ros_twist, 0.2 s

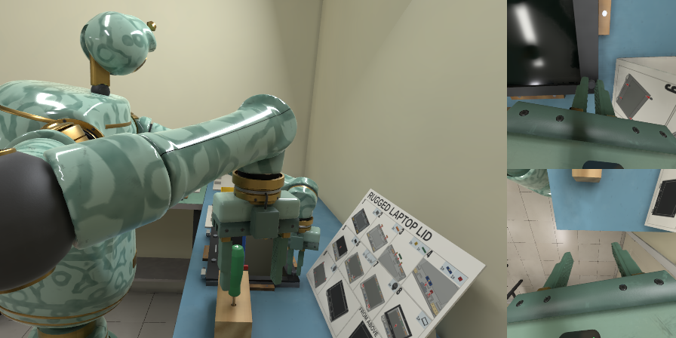R 360 -362 235, 1 0 -100, 99 13 1, 66. L 562 0 39, 0 0 -100, 93 -38 0, 12. Base. Camera 258 -793 488, 21 96 -21, 98 -20 7

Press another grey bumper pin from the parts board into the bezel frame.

right_twist: {linear: {x: 0.000, y: 0.000, z: 0.000}, angular: {x: 0.00, y: 0.00, z: 0.00}}
right_gripper: {position: 0.066}
left_twist: {linear: {x: -0.002, y: 0.001, z: 0.005}, angular: {x: 0.01, y: -0.02, z: 0.00}}
left_gripper: {position: 0.027}
cmd_vel: {linear: {x: 0.000, y: 0.000}, angular: {z: 0.00}}
